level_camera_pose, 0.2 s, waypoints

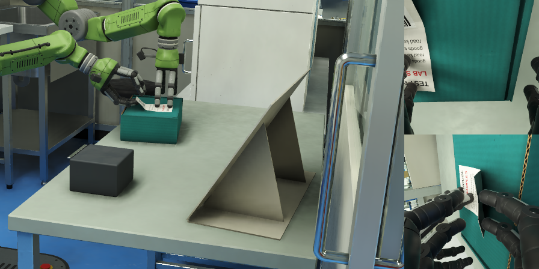R -158 434 1816, 87 50 -3, -50 87 2, 15, tips 19 -15 146, 18 16 147, -18 19 146, -18 -15 146. L -81 452 1896, 1 100 4, 4 -4 100, 126, tips 19 74 147, 18 -75 146, -18 -75 146, -18 74 147. Base. Camera 1342, 2 29 96, 100 -6 0
R461608704587550497450587502015t500500500i500500500m500500500r500500500 L480613724501600504504496600126t500500500i500500500m500500500r500500500 B500500500

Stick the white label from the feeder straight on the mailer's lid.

R460608704587550497450587502015t500501500i500499500m500498499 L480614724500600505504495600126i500501500m500501500
